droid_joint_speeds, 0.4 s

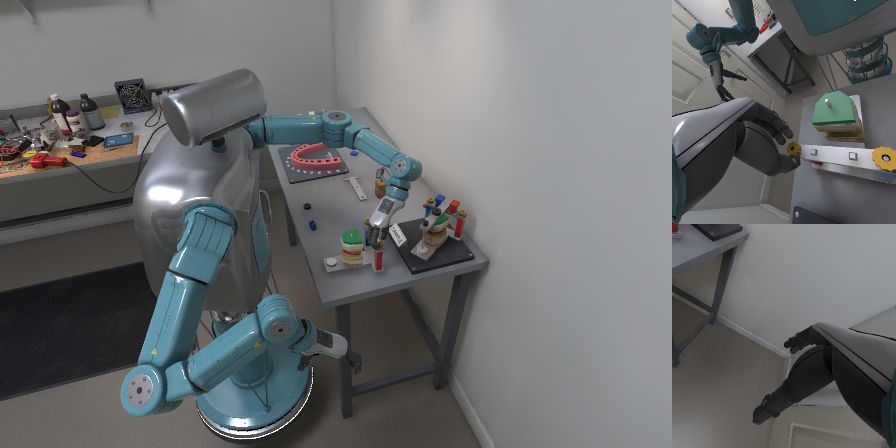R joints -26 47 44 144 58 -86 18, 318 -395 111, -9 0 -100, 100 0 -9, 96, tips 15 -12 123, 21 106 124, 4 106 125. L joints 94 11 -90 67 121 -78 -78, 481 -13 129, 1 1 -100, 63 78 1, 26, tips 14 -26 124, 24 -67 125, 6 -67 125. Torso joints 269. Base. Camera 343 -911 963, 1 76 -65, 100 -5 -4

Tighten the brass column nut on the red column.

[0.00, 0.00, -0.01, -0.01, -0.01, 0.01, 0.00, 0.00, 0.000, 0.000, 0.000, 0.000, 0.000, 0.000, 0.000, 0.000, 0.000, 0.39, 0.48, -0.58, 1.10, -0.74, 1.40, 2.36, 0.72, 0.000, 0.000, 0.000, 0.000, 0.000, 0.000, 0.000, 0.000, 0.000, 0.003, 0.000, 0.000, 0.000]
